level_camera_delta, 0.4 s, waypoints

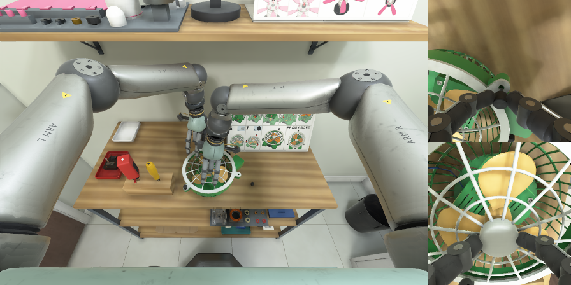R -19 574 360, -15 99 -4, 0 -4 -100, 32, tips 0 -26 144, 23 78 145, 0 24 146, -23 78 145. L -57 569 481, 7 99 -11, 45 7 89, 10, tips 0 16 144, 23 -77 145, 0 -12 146, -23 -77 145. Base. Head 0 50. Camera 696, 0 77 64, 100 0 0

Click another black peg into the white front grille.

R500501500500500500485t500531487i500500500m500452472r500501499 L501508500500500500490t500494498i500499500m500510496r500499500 B500500500
